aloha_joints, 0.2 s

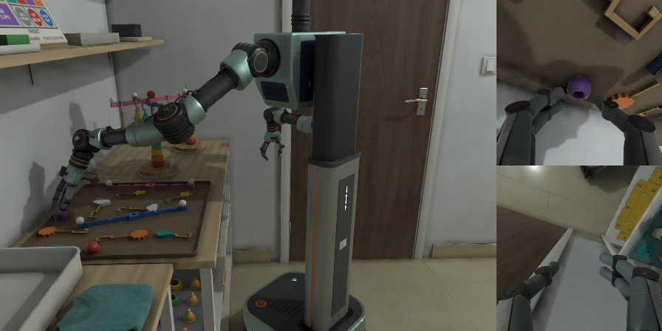R joints 4 10 92 3 -90 -67, 468 -324 765, 11 -12 -99, 40 91 -7, 59, tips 0 -39 146, 12 37 147, -12 38 146. L joints 6 58 61 33 -62 -31, 415 778 865, 12 49 -87, -97 25 0, 45, tips 0 32 146, 12 -31 147, -12 -30 147. Torso joints 756. Base. Camera -827 1149 1390, 67 -67 -33, -71 -70 -2
[0.096, 1.014, 1.059, 0.578, -1.089, -0.534, 0.36, 0.000, 0.032, 0.146, 0.012, -0.031, 0.147, -0.012, -0.030, 0.147, 0.074, 0.171, 1.603, 0.047, -1.562, -1.164, 0.47, 0.000, -0.039, 0.146, 0.012, 0.037, 0.147, -0.012, 0.038, 0.146, 0.756, 0.000, 0.000, 0.000]

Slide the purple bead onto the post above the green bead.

[0.120, 0.980, 1.017, 0.545, -1.064, -0.550, 0.36, 0.000, 0.032, 0.146, 0.012, -0.031, 0.147, -0.012, -0.030, 0.147, 0.074, 0.171, 1.603, 0.047, -1.562, -1.164, 0.48, 0.000, -0.039, 0.146, 0.012, 0.038, 0.147, -0.012, 0.038, 0.146, 0.756, 0.000, 0.000, 0.000]
